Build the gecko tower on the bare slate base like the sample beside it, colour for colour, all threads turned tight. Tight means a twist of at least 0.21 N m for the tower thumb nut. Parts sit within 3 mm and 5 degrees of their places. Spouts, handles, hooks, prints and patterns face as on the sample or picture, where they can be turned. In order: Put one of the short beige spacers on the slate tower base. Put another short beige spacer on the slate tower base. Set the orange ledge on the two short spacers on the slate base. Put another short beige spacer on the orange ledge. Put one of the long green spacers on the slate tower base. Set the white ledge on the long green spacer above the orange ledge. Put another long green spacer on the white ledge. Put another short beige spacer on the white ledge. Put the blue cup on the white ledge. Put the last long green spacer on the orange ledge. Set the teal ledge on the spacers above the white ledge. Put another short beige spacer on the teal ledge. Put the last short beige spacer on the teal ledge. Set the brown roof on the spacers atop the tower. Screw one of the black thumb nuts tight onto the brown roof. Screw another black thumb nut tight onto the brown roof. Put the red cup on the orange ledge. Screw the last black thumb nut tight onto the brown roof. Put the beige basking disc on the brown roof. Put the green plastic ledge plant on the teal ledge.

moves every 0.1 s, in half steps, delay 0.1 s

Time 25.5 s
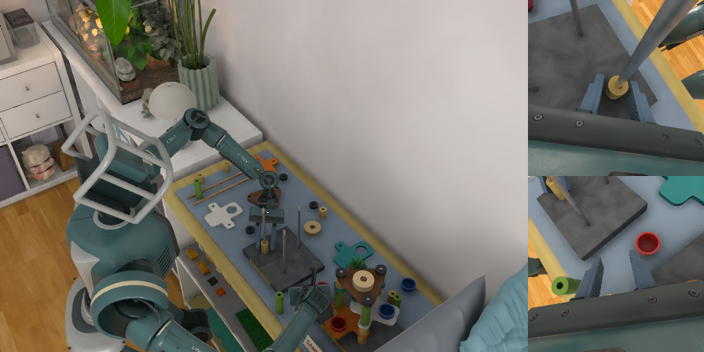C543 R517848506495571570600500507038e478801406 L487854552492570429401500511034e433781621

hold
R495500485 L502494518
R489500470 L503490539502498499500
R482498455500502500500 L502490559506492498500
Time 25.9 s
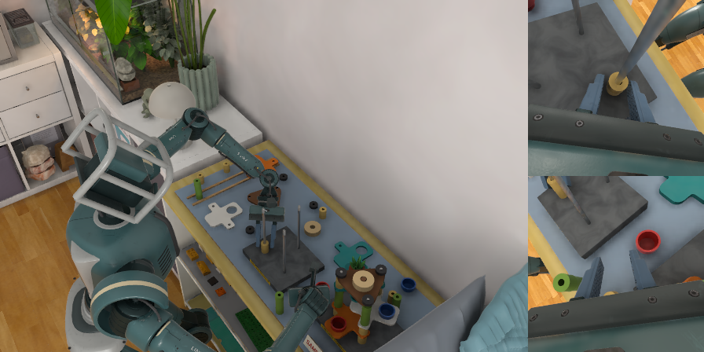C543 R516848504495571570600500507038e478800405 L488854554492570429401500511034e433781621

R478496448 L499494575513488500540
R479496452 L496496592519482500540
R485498463e481488469 L497496605523480498540
R491500482 L492498611523478500532e450480520
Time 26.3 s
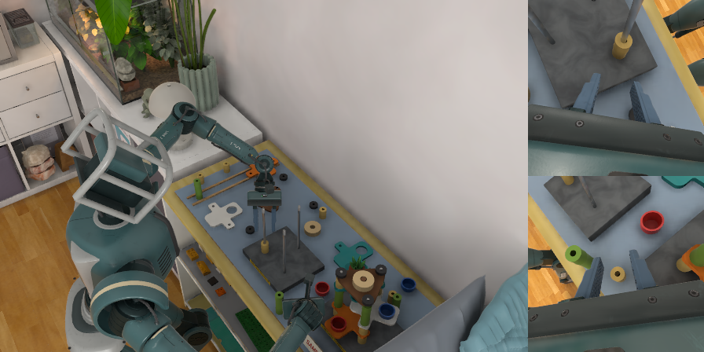C543 R512848494496571570600500506038e472799396 L487852572500577436400501500049e424779625

L492498611524478502500e455482516
R500500500 L492500609522478503500e454490514
L492500609523478505500e460502512
L490500611523478505500e461502509
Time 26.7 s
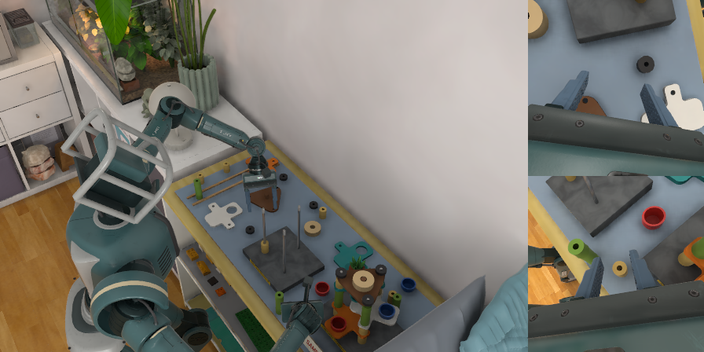C543 R512848493496571570600500507038e471798394 L485852595508587451401500484076e414775629

L490500611523478505500e470496506
L490500610524478507500
L490500610524478508500
L492498609522478507500
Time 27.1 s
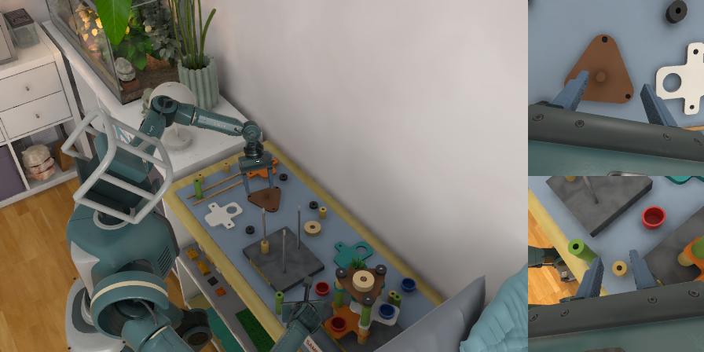C543 R512848493496571570600500507038e471798394 L483852619511594468405500468076e407775631

L492500609522478507500
L490500611522478509500
L490500610521478512500
L490502610521478512500
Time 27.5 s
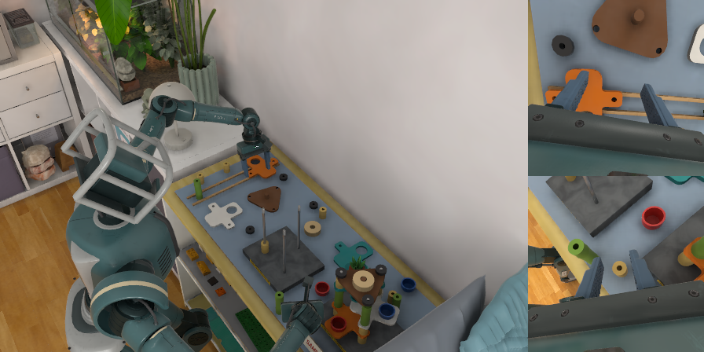C543 R512848493496571570600500507038e471798394 L481852643509598484412500453076e407775631

L490506605519478512500
L492512586517482511500
L495516559513488506500
L498512530508494504500
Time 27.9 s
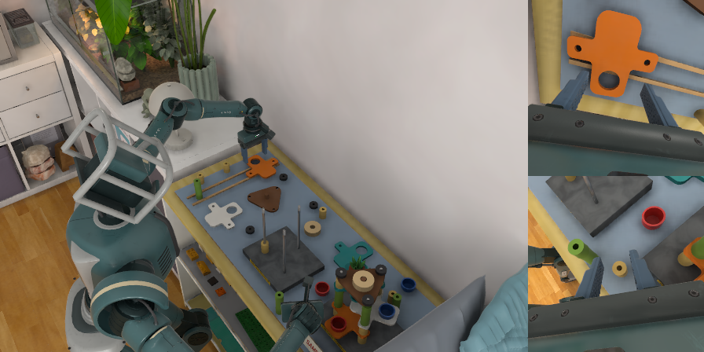C543 R512848493496571570600500507038e471798394 L479854663502600497420500440076e415776629

hold
hold
hold
R500518500
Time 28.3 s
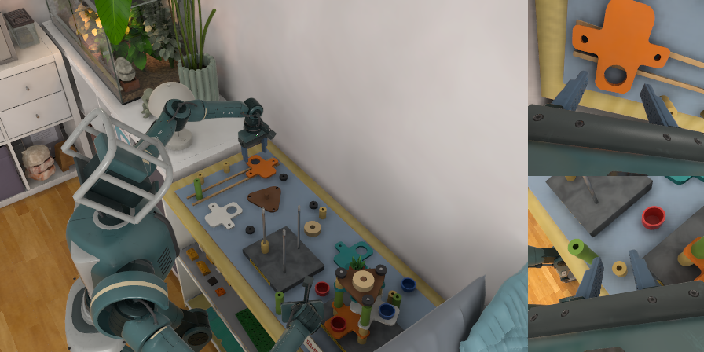C543 R512848493496571570600500507038e471798394 L479855665501600499421500439076e418777628

R500536500
R498544501
R498544501
R500542500
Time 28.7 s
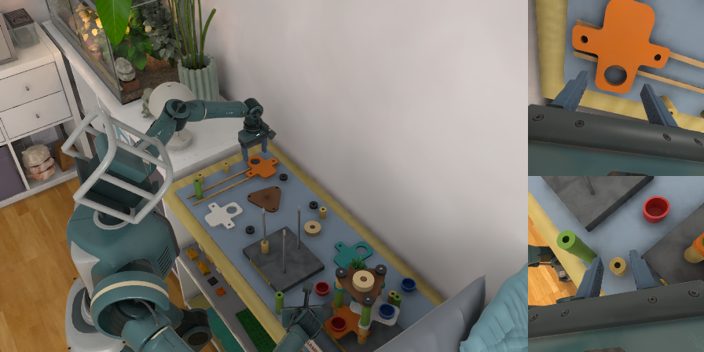C543 R512855493495571570600500507038e471801395 L479855665501600499421500439076e417777628

R501538497500500500495
R500522500
R500508500500500500495
R500502500500500500495
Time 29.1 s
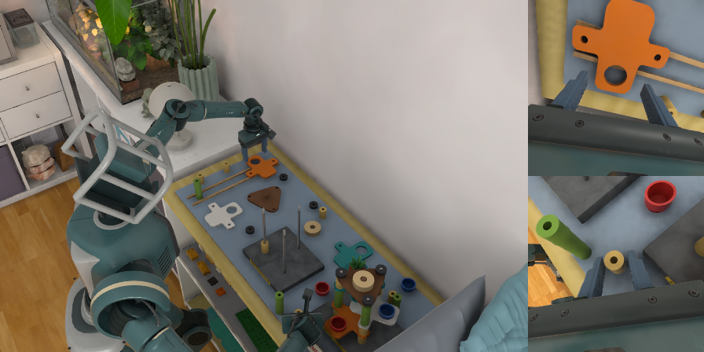C543 R512861493495571570600500507031e470804396 L479855665501600499421500439076e417777628

R500502500500500500495
R500500500500500500495
R500500500500500500495
hold
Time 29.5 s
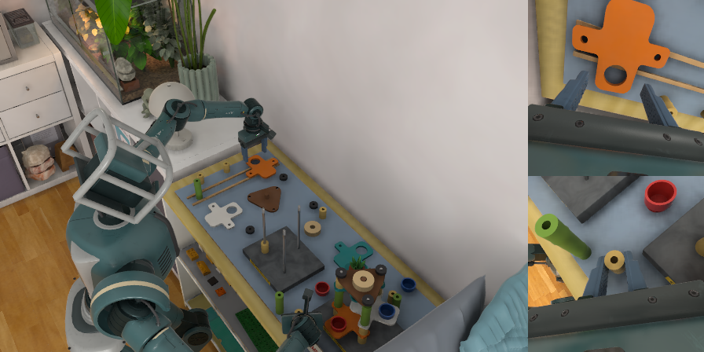C543 R512861493495571570600500507023e470804396 L479855665501600499421500439076e417777628

R500500500500500500495
R498496501
R498476505
R498452511500498500500
R495430523500496500500
R493420534500494500500
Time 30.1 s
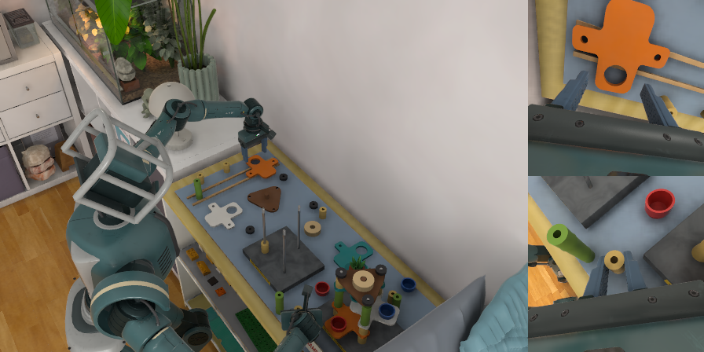C543 R511856494495571570600500507023e471802396 L479855665501600499421500439076e417777628

R491416541500494500500
R490416544500494500500e528464524
R489414546500492500500e528460526
R487410549500492500500
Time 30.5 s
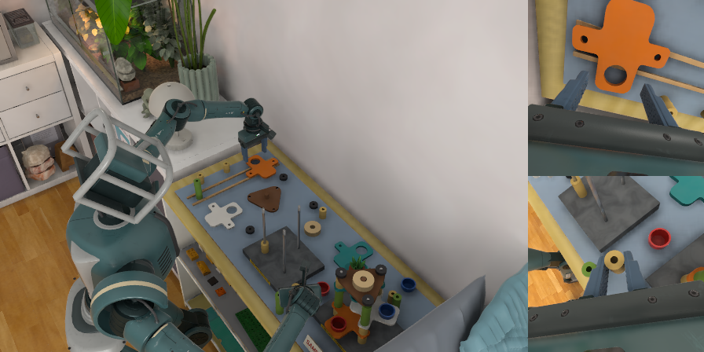C543 R510839502492571570599500511023e475796399 L479855665501600499421500439076e417777628

R487410549500492500500
R488410551502492499500
R489410553502494499500
R488414557500494500500
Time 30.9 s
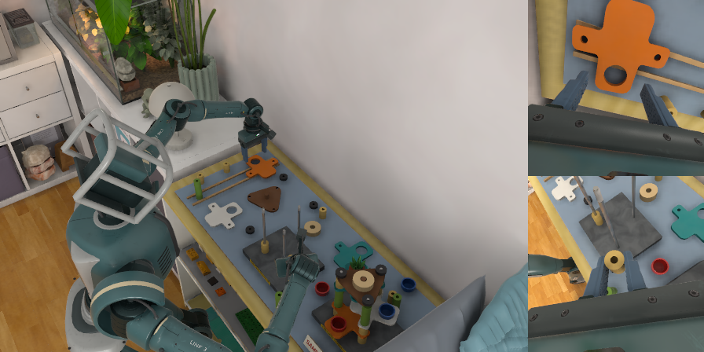C543 R507820513488571569599499517023e481788407 L479855665501600499421500439076e417777628

R485422565500494500500
R484438569500494500500
R487474560501494502500
R490506544
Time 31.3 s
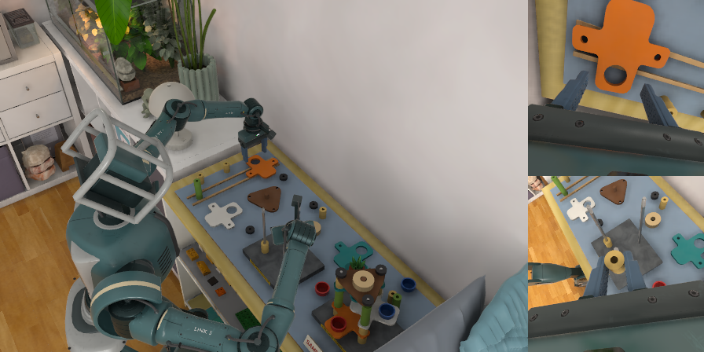C543 R504803526485571569598500521023e487780419 L479855665501600499421500439076e417777628

R495516523502498499500
hold
R500502500
hold
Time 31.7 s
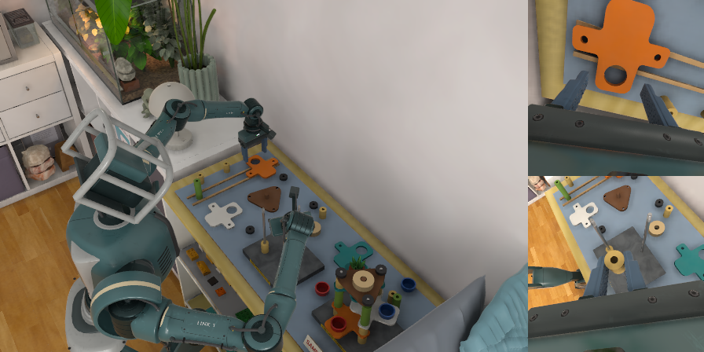C543 R502804532484571569597500524023e488780424 L479855665501600499421500439076e417777628

L500502500
R500504500 L501516502
R500508500 L501532502
R500512500 L501538502
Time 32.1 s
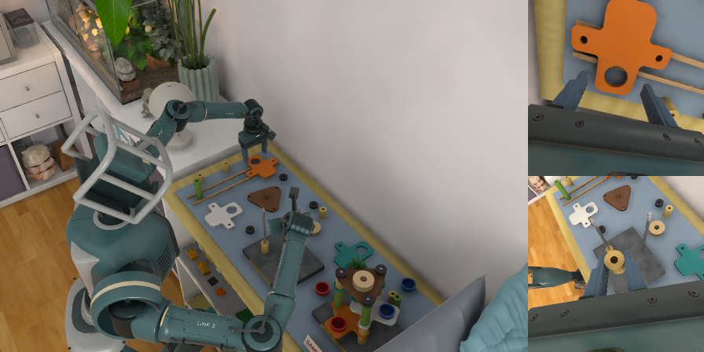C543 R502805532484571569597499524023e488781424 L479857665501600499421500439076e418778628

R500514500 L501534502
R499514498 L500520500
R500512500
R500506500
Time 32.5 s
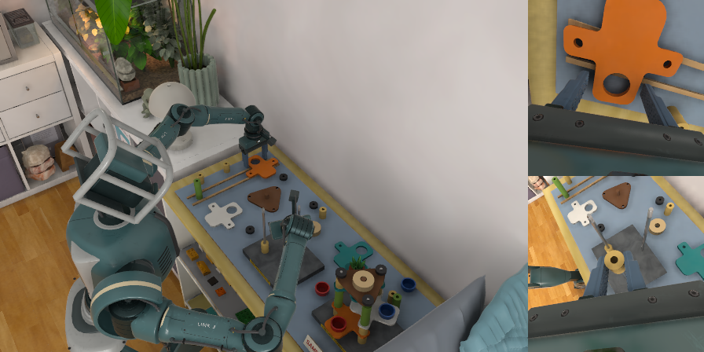C543 R502808532484571569597499524023e488782424 L479863666501600499421500439076e420781627

hold
hold
R500526500 L500500500500500500495
R500554500 L500502500
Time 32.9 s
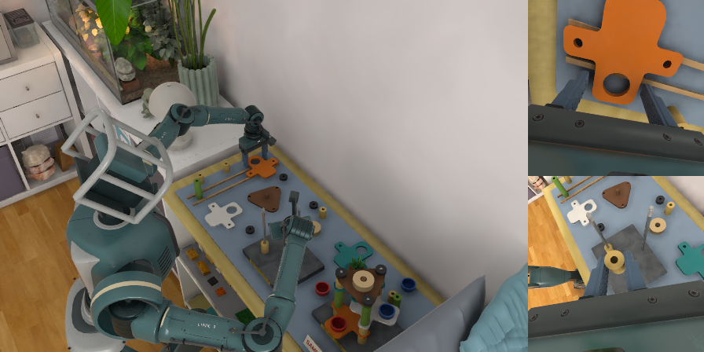C543 R502808532484571569597499524023e488782424 L479863666501600499421500439076e420781627

R500574500e497530497
R500580500 L500500500500500500495
R500582500
R499582498 L500500500500500500495
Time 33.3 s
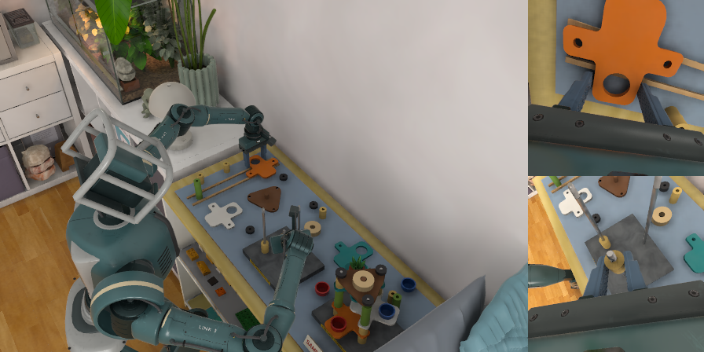C543 R502825532484571569597500524023e487789423 L479863666501600499421500439066e420781627

R500582500
R500584500 L500500500500500500495
R500582500
R500580500
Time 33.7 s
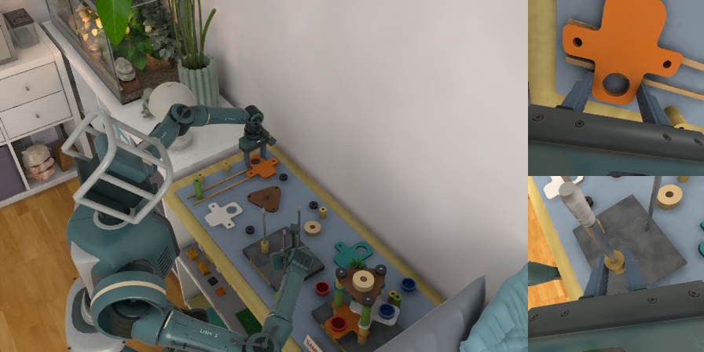C543 R502842532484571569597500524023e486798424 L479863666501600499421500439062e420781627

R500568500
R501550497498500501511
R502528499
R500510500500500500500
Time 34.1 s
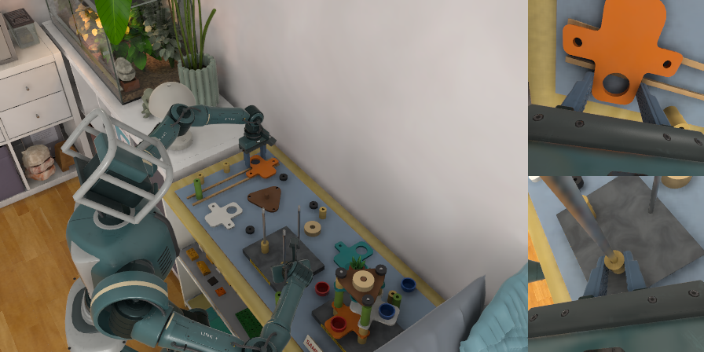C543 R503855532483571568597500524023e484805425 L479863666501600499421500439062e420781627

hold
hold
hold
hold
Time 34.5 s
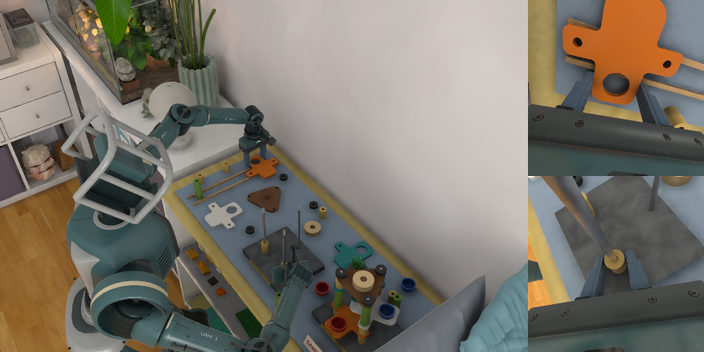C543 R503856532483571569597500524033e483806425 L479863666501600499421500439062e420781627

hold
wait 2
R502486489 L500480489500496500504
R505472473 L501458474500490500500
R506458458500498500500 L503444448500482500500
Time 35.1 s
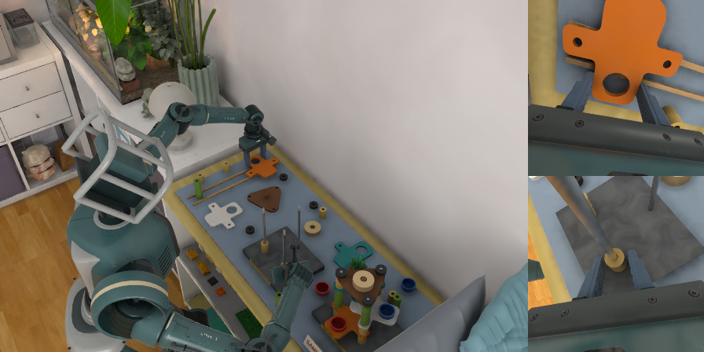C543 R503854530483571568597500524034e484805425 L479860664501600499422500437062e419780627

R507448449500492500500 L503442425498474501500
R508436438500488500500 L503442412500468500500
R506428428500486500500 L504444409500468500500
R506426421500484500500e488460449 L506448407498468501500
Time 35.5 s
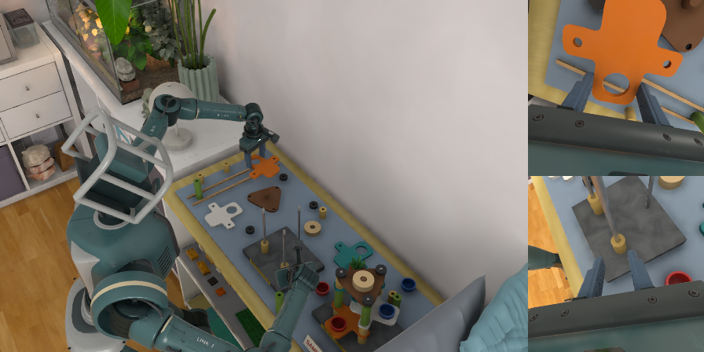C543 R504842518479571567596500530034e483800416 L479848648501600500436501423062e410774630

R506428426500484500500 L506450407498468501500
R505438437501488502500 L504450408500468500500
R502454453501490502500 L504450408500468500500
R501474474 L506448407498466501500
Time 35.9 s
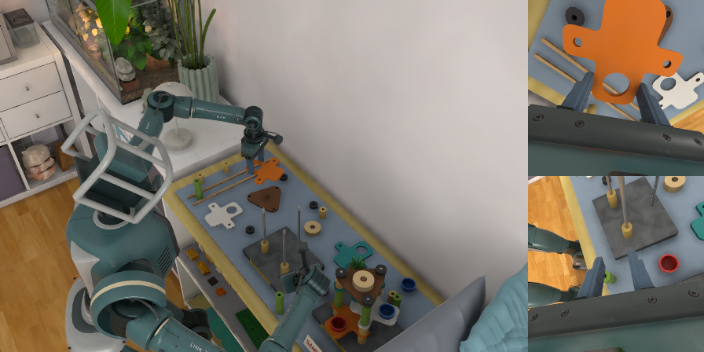C543 R506828503473571565592500539034e480793406 L480837628501600500455501411062e407771630

L506450409498468501500
L506450409498468501500
L506450407498468501500
L506450407500468500500
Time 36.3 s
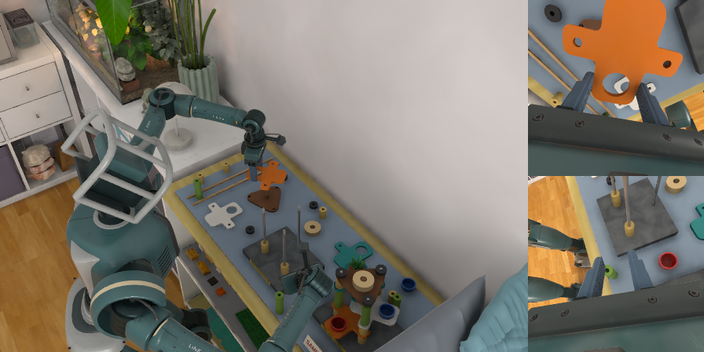C543 R506826501471571565591500540034e479792404 L482826608501600500478500403062e409767629

L504452408500468500500
L506452407500468500500
L506452407498468501500
L505456405498468501500e545462471
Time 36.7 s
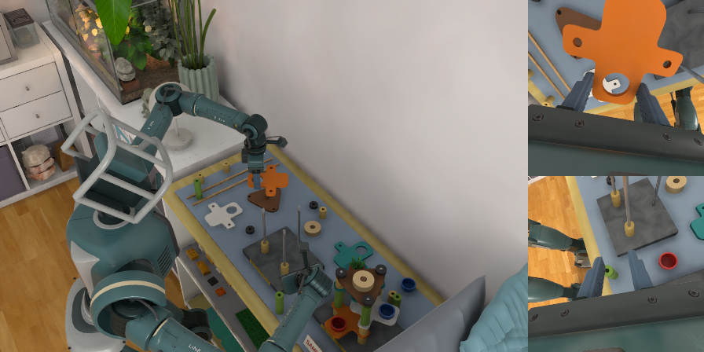C543 R506826502471571565591500540034e479792404 L483816589500600500501500400062e417761626

L506458402500468500500e547454464
L504464403500468500500
L506470402499468498500
L506478402499468498500
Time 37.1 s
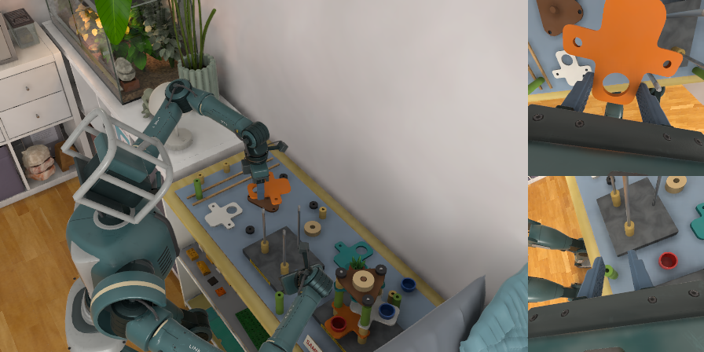C543 R506826501471571565591500540034e479792404 L484807568500600500524500403062e427753619

L507484398498468501500
L506492396498468501500e555466438
L505502401500470500500e551468435
L504512420500476500500e540480446
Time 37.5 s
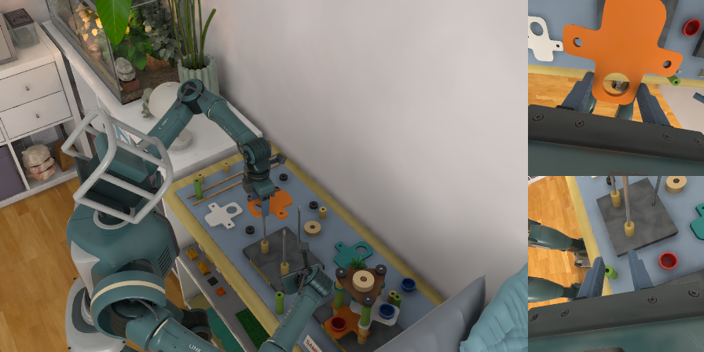C543 R506826502471571565591500540034e479792404 L485804546500600500546500411062e439746607

L502518446498482501500
L501514474497490499500
hold
hold
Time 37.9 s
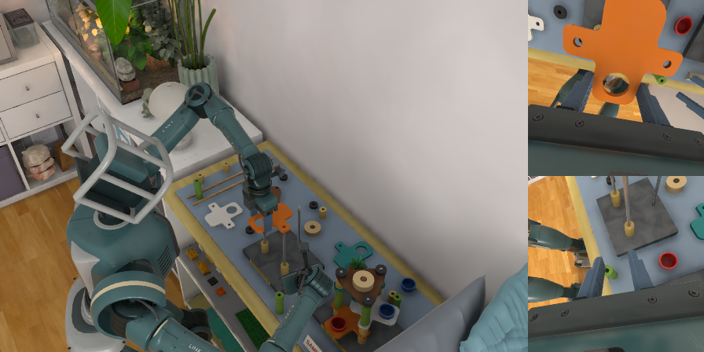C543 R506826502471571565591500540034e479792404 L485807536500600499556499417062e445743599

hold
L502504499
L502508499
L500512500
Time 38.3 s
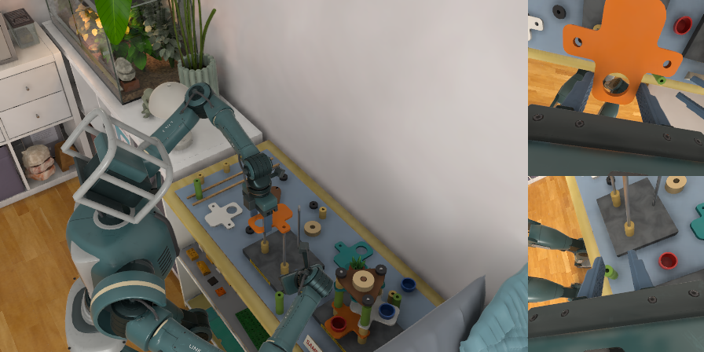C543 R506826502471571565592500540034e479792404 L486808536500600499556499417062e446743599

L500514500
L500514500
L500510500
L500506500
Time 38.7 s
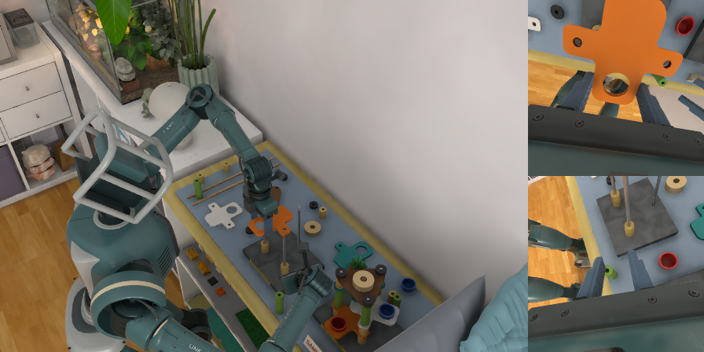C543 R506826502471571565592500540034e479792404 L486811536500600499556499417062e446744599

hold
hold
hold
L500526500
L500554500
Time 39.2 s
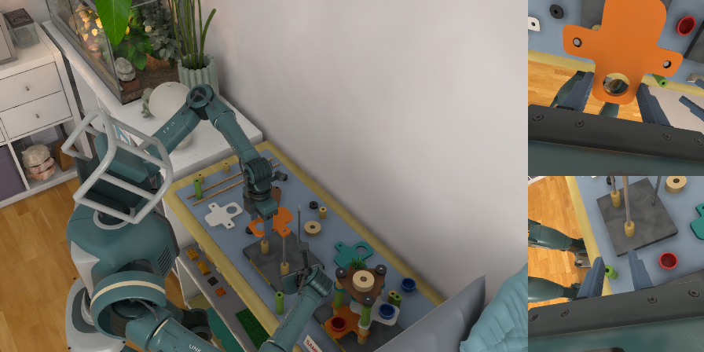C543 R506826502471571565592500540034e479792404 L486811536500600499556499417062e446745599

L500572500
L500578500
L500582500
L500582500
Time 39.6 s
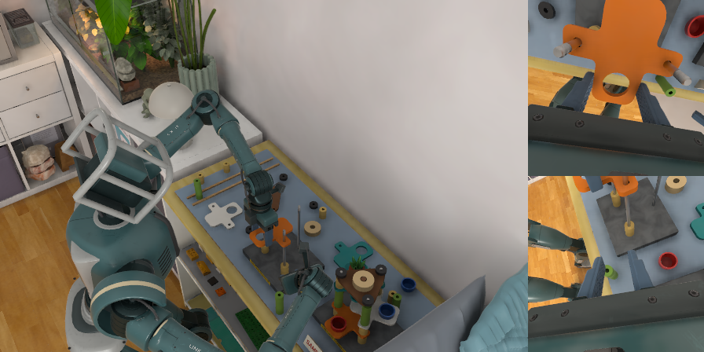C543 R506826502471571565592500540034e479792404 L486825536500600499556499417062e450751599

L500580500
L500578500e519532489
L500566500
L500550500502500499510
